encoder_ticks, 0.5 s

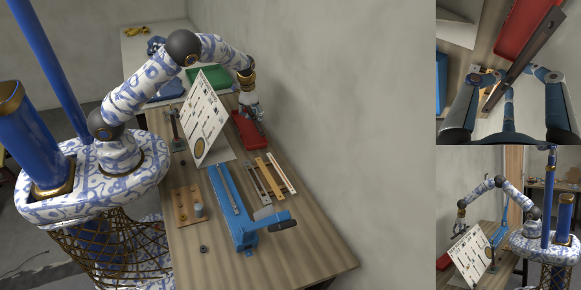R joints 9 46 34 87 -39 48 43, 615 120 950, 18 -1 -98, 98 -6 18, 40, tips 0 -13 146, 30 19 148, -30 19 148. Torso joints 584. Base. Camera 219 -703 1642, 20 70 -69, 95 -30 -2
2151,2576,2440,3043,1609,2591,2541,40,0,-13,146,30,19,148,-30,19,148,584,0,0,2048

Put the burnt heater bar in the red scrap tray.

2149,2576,2439,3042,1608,2592,2543,25,0,-7,143,27,16,148,-27,15,148,584,0,23,2048
